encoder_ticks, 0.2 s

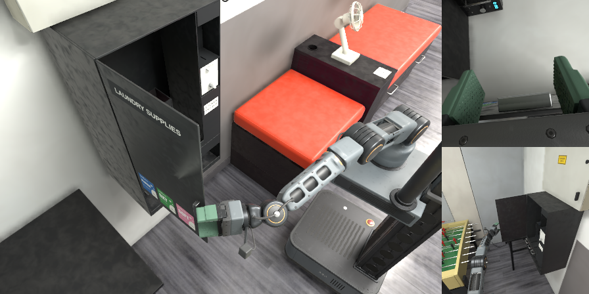R joints -74 64 42 -118 31 32, 362 745 1153, 68 73 0, 0 1 100, 78. Torso joints 544. Camera 98 999 1898, 40 -50 -77, -78 -62 0
1206,2777,2525,702,2400,2411,78,544

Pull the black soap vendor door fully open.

1209,2678,2709,523,2408,2599,94,544
